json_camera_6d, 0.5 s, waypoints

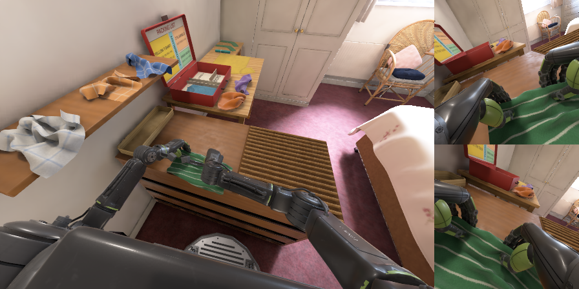R -49 85 709, -25 41 88, 30 -83 47, 13, tips 16 35 123, 21 62 125, 4 64 125, -13 64 121, -27 60 109. L -152 49 732, 36 50 78, -31 86 -41, 12, tips 16 -33 124, 21 -59 125, 4 -61 125, -13 -66 122, -28 -60 109. Base. Head 12 50. Camera 1313, 0 -64 -77
{"right": {"position": [-0.049, 0.085, 0.709], "rotation": [-0.921, -0.380, -0.081, 0.300, -0.829, 0.472], "gripper": 0.013, "thumb": [0.016, 0.035, 0.123], "index": [0.021, 0.062, 0.125], "middle": [0.004, 0.064, 0.125], "ring": [-0.013, 0.064, 0.121], "little": [-0.027, 0.060, 0.109]}, "left": {"position": [-0.152, 0.049, 0.732], "rotation": [0.880, 0.092, -0.466, -0.307, 0.859, -0.410], "gripper": 0.012, "thumb": [0.016, -0.033, 0.124], "index": [0.021, -0.059, 0.125], "middle": [0.004, -0.061, 0.125], "ring": [-0.013, -0.066, 0.122], "little": [-0.028, -0.060, 0.109]}, "base": [0.000, 0.000, 0.000], "head": [0.208, 0.872]}

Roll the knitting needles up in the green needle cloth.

{"right": {"position": [-0.049, 0.082, 0.708], "rotation": [-0.911, -0.408, -0.065, 0.305, -0.769, 0.561], "gripper": 0.000, "thumb": [0.016, 0.042, 0.122], "index": [0.021, 0.057, 0.124], "middle": [0.005, 0.061, 0.125], "ring": [-0.013, 0.063, 0.121], "little": [-0.027, 0.060, 0.109]}, "left": {"position": [-0.151, 0.046, 0.731], "rotation": [0.894, 0.057, -0.444, -0.307, 0.799, -0.516], "gripper": 0.000, "thumb": [0.016, -0.042, 0.122], "index": [0.021, -0.056, 0.124], "middle": [0.004, -0.058, 0.124], "ring": [-0.013, -0.062, 0.122], "little": [-0.028, -0.058, 0.109]}, "base": [0.000, 0.000, 0.000], "head": [0.206, 0.872]}
